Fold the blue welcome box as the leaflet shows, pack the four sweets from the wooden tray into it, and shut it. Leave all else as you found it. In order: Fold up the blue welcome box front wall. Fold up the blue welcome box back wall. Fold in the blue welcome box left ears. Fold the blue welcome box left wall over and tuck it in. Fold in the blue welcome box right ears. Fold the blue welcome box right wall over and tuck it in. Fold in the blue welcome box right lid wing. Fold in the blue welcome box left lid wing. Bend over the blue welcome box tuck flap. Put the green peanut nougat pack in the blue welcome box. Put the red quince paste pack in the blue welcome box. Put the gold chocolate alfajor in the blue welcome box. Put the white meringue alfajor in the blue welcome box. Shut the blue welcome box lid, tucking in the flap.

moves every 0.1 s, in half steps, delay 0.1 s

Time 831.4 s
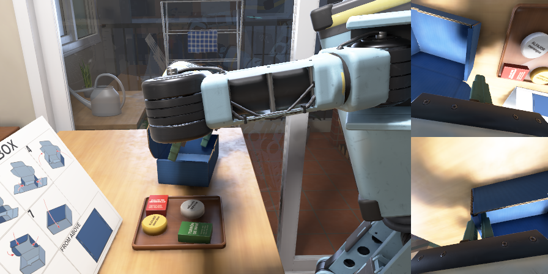C521 R500615524466594506484500401009e580581563 L478598460479595525483521404000e493536370

L425480468527508458500
L415482488522508468500
L424488508516508477500
L460494547509504487500
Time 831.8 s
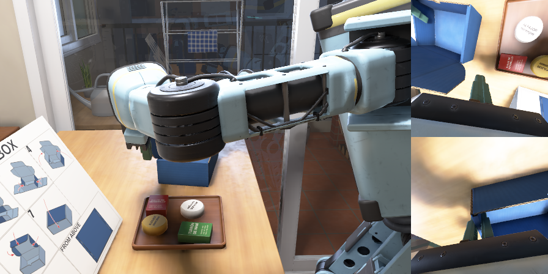C521 R500615524466594506484500401009e580581563 L462594456505591541486541410000e495538366

L496496579502500498500
L532498554501496510500e494494521
L553502508501492518500e509488465
L560506493504488526500
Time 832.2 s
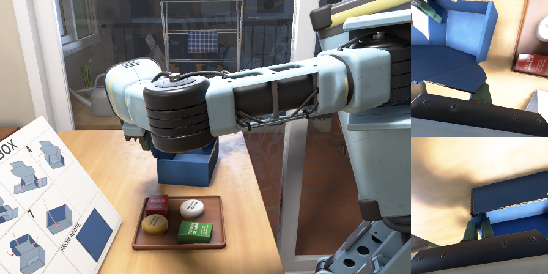C521 R500615523466594505484500401009e580581563 L466593466499591542486542410000e493537371

L557506510504486530500
L555504532504484532500
L548502550505484534500
L533502560501486534500
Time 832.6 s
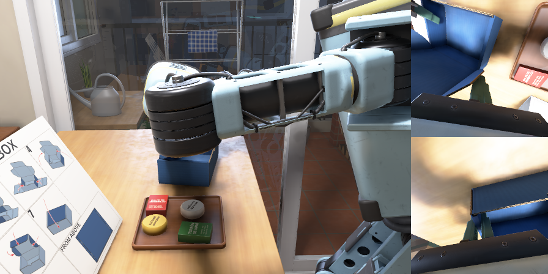C521 R500615523466594505485500401009e580581563 L478593471472586544486541410000e494538370

L517502561495488535500
L502502558489488535500
L492502555485488537500e488502603
L479502546483488539500e493496597
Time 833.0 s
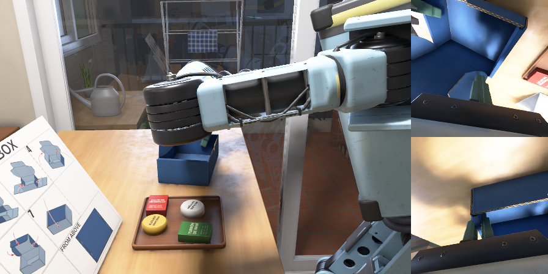C521 R500615524466594505484500401009e580581563 L479593483447578534485531406000e490540390

L473500536483492537500
L468500523490496523500
L465500511497498508500
L474502504
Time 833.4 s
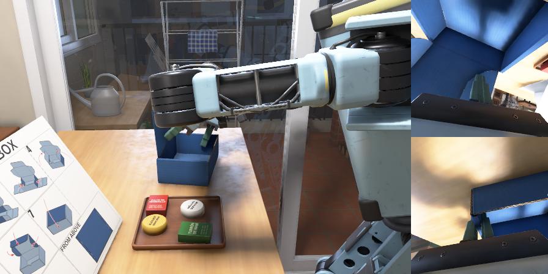C521 R500615524466594506484500401009e580581563 L473593488433569526485521403000e490540400

hold
hold
hold
L521496488498500496540
L546490476493502490540e497488490
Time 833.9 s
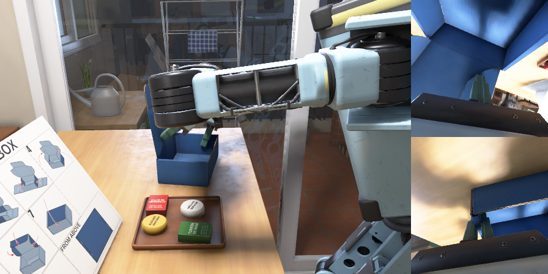C521 R500615524466594506484500401009e580581563 L472593488433570526485521403000e490540400

L562480469487508489540e497476486
L567472465481516489540e497468488
L550460472472528496540e498454494
L531454484462538503540e496442500
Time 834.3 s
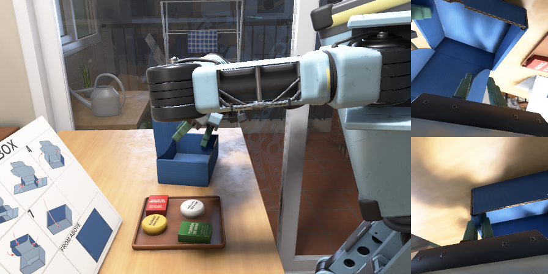C521 R500615524466594506484500401009e580581563 L486587481440576523477512403051e489533397

L515440493455548510527e501428510
L510436499449556512500e503424512
L506432506449558512500e507426515
L505438510449556512500e512430521
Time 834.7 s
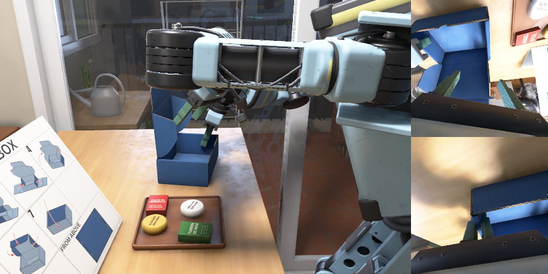C521 R500615524466594506484500401009e580581563 L489574479442579519443477421085e490517400

L494440521451554512500e516434531
L480448532451554512500e517444533
L469454542449556512500e517454539
L462454549449556512500e519458545
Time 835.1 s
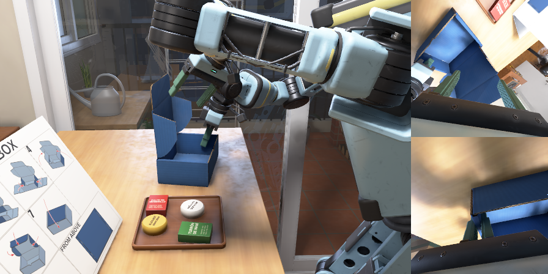C521 R500615524466594506484500401009e580581562 L487562484441580514422448464085e494504407

L464460549453552510500e519466543
L465472541463542509500
L450504528478526506500
L429540517
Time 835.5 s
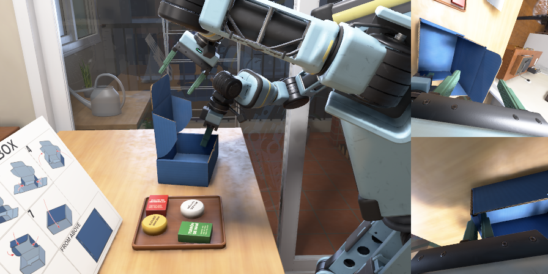C521 R500615524466594506484500401009e580581562 L479555494439579509422438510085e496500414

L423562512
L431566509500500504477
L464546507503500514500e497520510
L498522502506500526477
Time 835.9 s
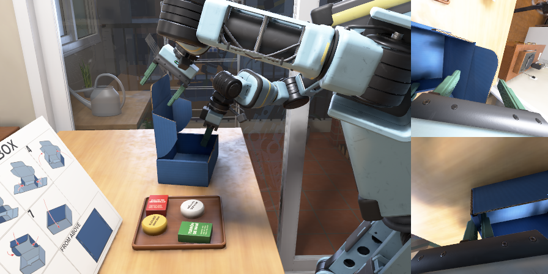C521 R500615524466594506484500401009e580581563 L464567496438578509423437513072e495508416

L514504497508500546500
L516498495509500564493
L516502497510500573500
L514510499512500573489
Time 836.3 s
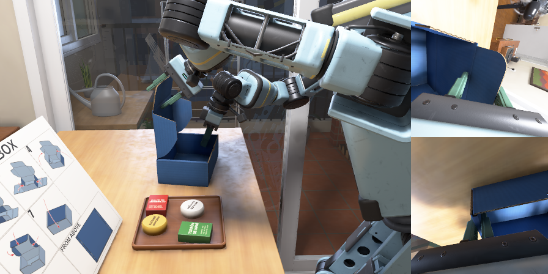C521 R500615524466594506484500401009e580581562 L468567496413548513452412508051e496509422

L514514499512500573500e522544575
L514518499512500571487e528554580
L510516499508500558500
L506518502507500542485
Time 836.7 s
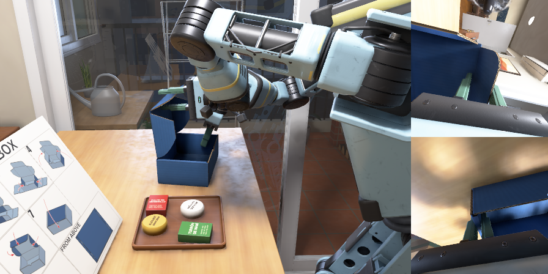C521 R500615524466594506484500401009e580581563 L471569495401497516503400500029e501518437

L500518502504500524500
L498518502
L496512500
L498508500
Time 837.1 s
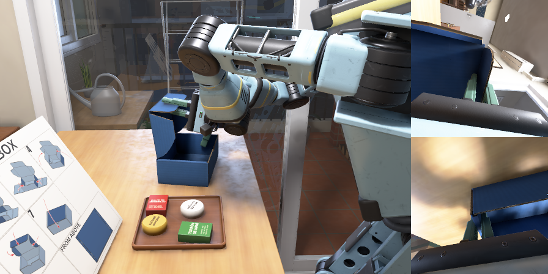C521 R500615524466594506484500401009e580581563 L471571495403482515518402497014e502524440

hold
hold
L517508491500500500516e516482521
L539512481500500498540e544456555
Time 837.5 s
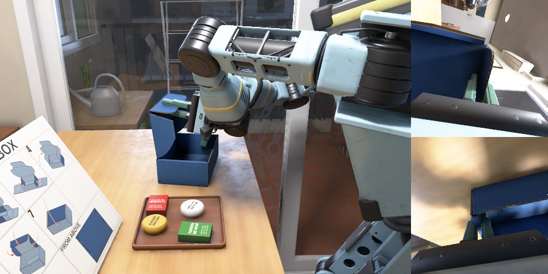C521 R500615524466594506484500401009e580581563 L472572495403483515517402497015e504522442

L550510472499500490540e542448545
L556512468496500480533e521458516
L565516459498498468500e508464499
L571520454501496462500e499468490
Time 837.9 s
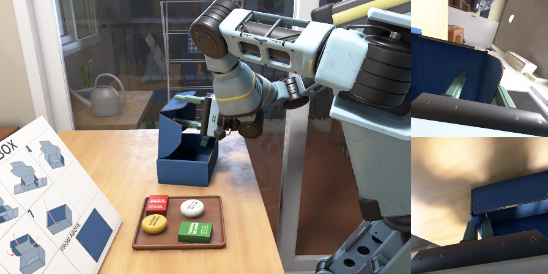C521 R500615524466594506484500401009e580581563 L484574489402493516507400499070e510512447

L555518460511490459500e482482473
L532514467523484456500e464496453
L510514469536476449500e463484441
R500512498 L500512468546470442500e475456438
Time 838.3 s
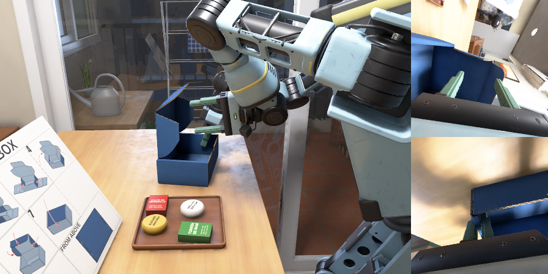C521 R500615524466594506484500401009e580581563 L494578480403523509476404487070e504509439

R500506496 L500512468550468440500e465464416
R504500494500502498500 L501514466549468438500e451496389
R515498483500518500500 L497514464549468438500e450510369
R526498476498536500500 L499514466549468438500e455532359
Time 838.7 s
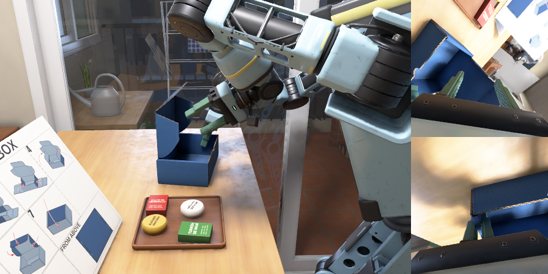C521 R501614523466594506481500402009e580582561 L494580473422562503446435446070e495505416

R532500475498540500500 L501514466547468438500e467544354
R527500480500534500500 L499514466547470438500
R515508489500520500500 L500512470544472444500
R506516496 L500512472538476449500
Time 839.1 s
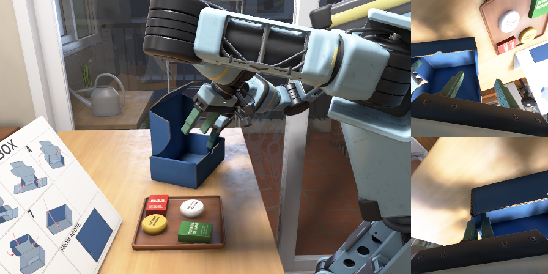C521 R506614518469594515456500410009e580586556 L494582466455588516445486418070e491515385

L500508480531482461500
L499506488520488474500
L500504494509494485500
L498502498504498496500
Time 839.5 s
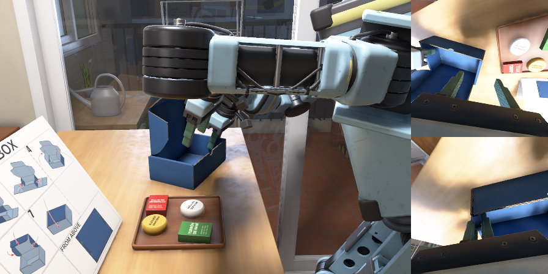C521 R507614518469594515455500411009e580586556 L495584462476593529456516412070e493520371

hold
hold
hold
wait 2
L502500500
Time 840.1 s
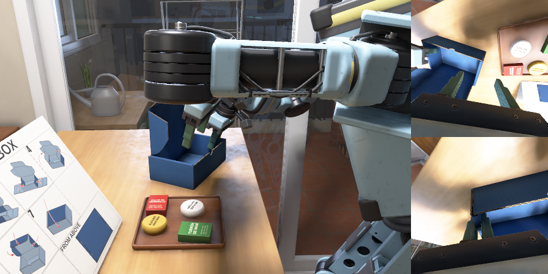C521 R507614518469594515455500411009e580586556 L495584462476592530456517412070e493521370

hold
hold
hold
R500508500500498498521 L488516481498496498492
R502500500500500498525 L477534456496494498500e511510465
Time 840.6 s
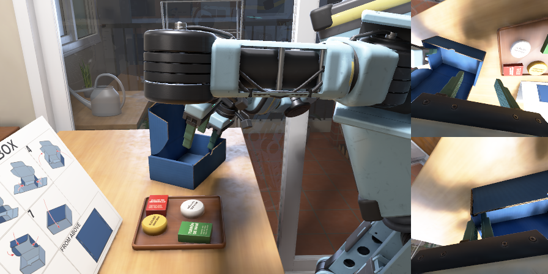C521 R507614518469594515455500411009e580586556 L495584461476592530456517412070e494521369

R504472498500500500500e493488509 L464552429494490498500e518518446
R510442497e485476513 L455562411492486499500e527526434
R515432507492498501500e490464531 L450568402490486499500e531528431
R518438521482498499500e506452556 L448564400490486499500e535524433
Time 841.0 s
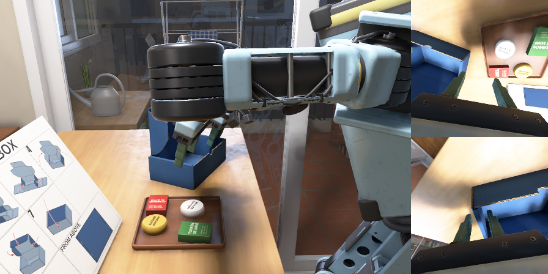C521 R508607517469594515455499410034e578582560 L486596445475594522464513407062e499526356

R518460551466496501500e546456577 L451556406492486499500e534518441
R514480575452494500500e584474578 L461548413492486499500
R494492579446494500500 L490530429492488501500
R467494569446494502466 L522510442492488501500
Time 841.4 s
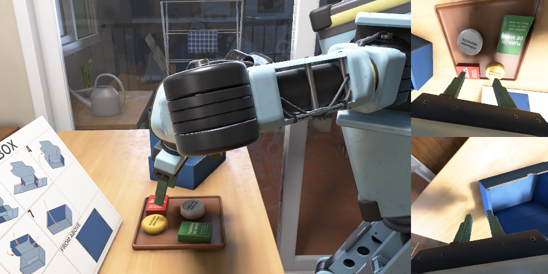C521 R511599529469594487458475413034e591575574 L477607425474596514474507404062e506529345

R435506545448492504500 L558492451492488499500
R412518525452492506500 L583480460492488499500
R407528511454492508500 L580484468494488498500
R414532507459492511500 L562500475494490498500
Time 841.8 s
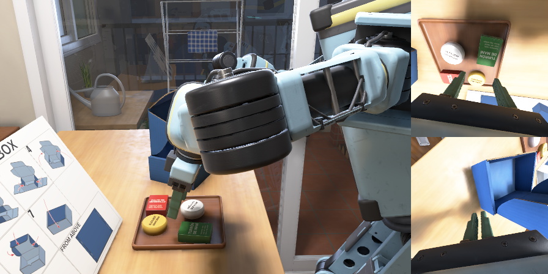C521 R496601538468581451464442427000e585577570 L491605415474596507482502402062e513530337

R427538494467494511500 L535522485
R442540476477496508500 L512534495e494506506
R457540459486498505500 L500526498
R468542448 L498508500
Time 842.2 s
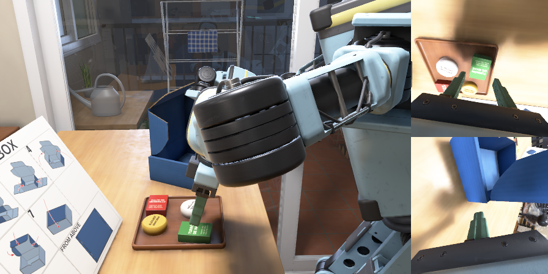C521 R481608536466565432471424442000e575579561 L497609412474596504486500401062e513531337

R480536453500500500500
R489524467500500500500
R502512480
R513506487
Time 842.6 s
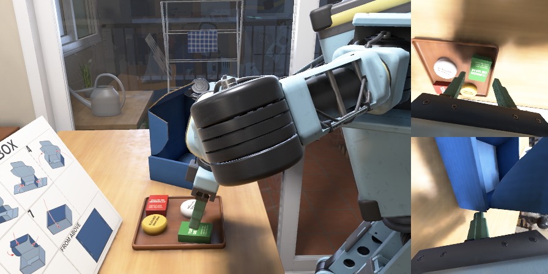C521 R478615527466564431471423443000e573581556 L497610412474596504486500401062e513531337

R513500493
R506500498
hold
hold
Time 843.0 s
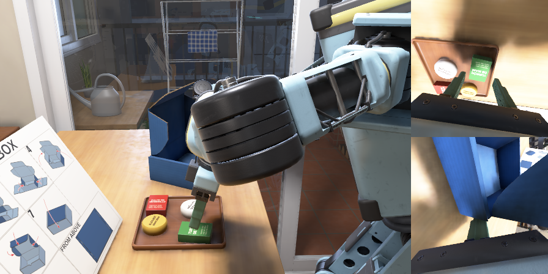C521 R480615526466564432471423443000e575582557 L497610412474596504486500401062e513531337

hold
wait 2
R502500500
hold
hold
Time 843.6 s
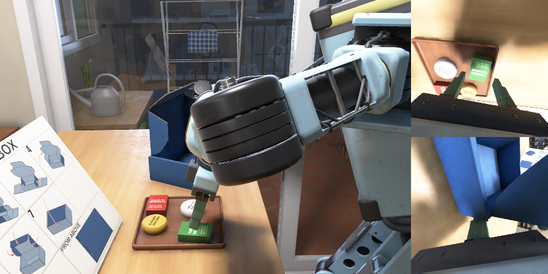C521 R480615526466564431471423443000e575582557 L497610412474596504486500401062e513531337

hold
L496526502
L492548503
R498500500 L494546502
L498530500
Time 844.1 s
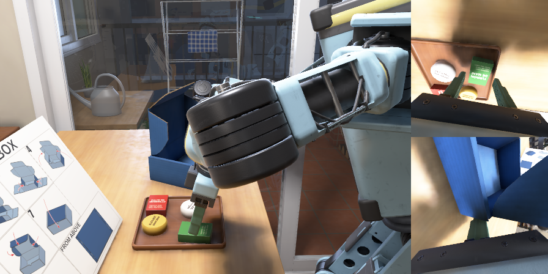C521 R480615526466564431471423443000e575582557 L496616413474597504486500401062e511534340

L500514500
L500504500
hold
L498502500500500500497
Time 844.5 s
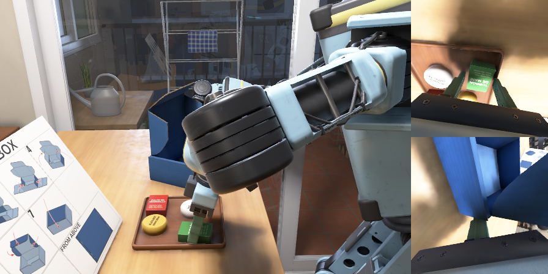C521 R480615526466564431471423443000e575582557 L496619413474597504486500401062e510535340

hold
L500500500500500500497
hold
L500500500500498500497
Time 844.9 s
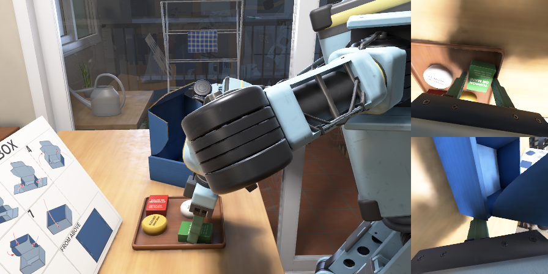C521 R480615526466564431471423443000e575582557 L496619413474597504486500401056e510535340

hold
L500500500500500500497
hold
L500500500500500500497
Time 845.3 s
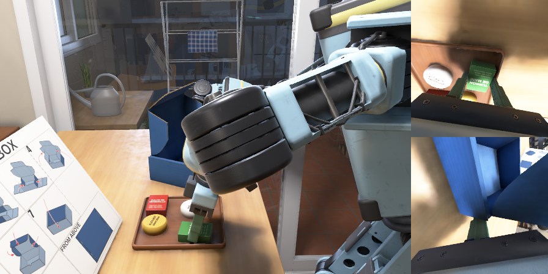C521 R480615526466564431471423443000e575582557 L496619413474597504486500401050e510535340

hold
L500500500500500500497
hold
L500500500500500500497
L500500500500500500497
L500500500500500500497
L500500500500500500497
hold
L500500500500500500497
hold
L500496500
L500474500
L500450500
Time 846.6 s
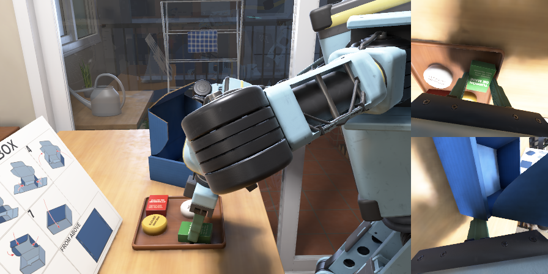C521 R480615526466564431471423443000e575582557 L496618413474597504486500401047e511534339

L500434506500502500500
L497430514500504500500e498468502
L489444535500506500500e478470526
L481464560500512500500
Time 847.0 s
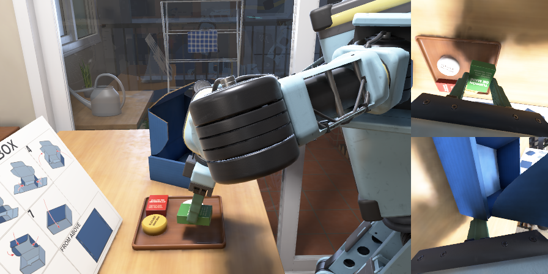C521 R480615526466564431471423443000e575582557 L495604415474596504484500401047e510529340

L471480587498518498500
L462488605498522500500
L461492617500524500500
L463494619502524500500e452490606
